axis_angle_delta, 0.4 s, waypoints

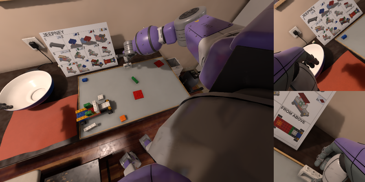R 583 -345 62, 0 0 -100, 90 -43 0, 28, tips 15 26 124, 24 68 125, 6 69 126, -10 40 66. L 515 309 222, 0 0 -100, -87 50 0, 96, tips 15 12 123, 21 -106 124, 4 -106 125, -13 -107 122. Base. Head -41 61. Camera 120 -43 585, 37 -32 -87, -66 -75 0

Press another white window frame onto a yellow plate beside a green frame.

right position: 0.0 0.1 -0.9; rotation: 0.83 -0.52 0.19 0.4; gripper: 2.9; thumb: 0.0 0.0 0.0; middle: 0.0 0.1 0.0; ring: 0.0 0.0 0.0
left position: 0.0 0.0 -0.1
base: 0.0 0.0 0.0
